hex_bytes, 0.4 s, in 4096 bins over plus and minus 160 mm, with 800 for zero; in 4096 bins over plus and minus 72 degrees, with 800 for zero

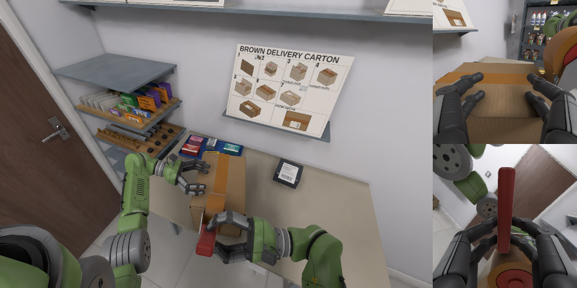R -13 447 165, -99 0 13, 9 -69 72, 15, tips 19 -15 146, 18 16 146, -18 13 145, -18 -18 146. L -47 548 399, 97 21 -12, -12 0 -99, 74, tips 19 45 146, 18 -45 147, -18 -45 147, -18 46 147. Base. Camera 782, 0 68 73, 100 0 0

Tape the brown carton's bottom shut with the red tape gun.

A67AC07ED7FD7E388AFE780080080080D7F67FF80080080080D80D7F37FF7FE800800800800689800800800800800800800800800800800800800800800
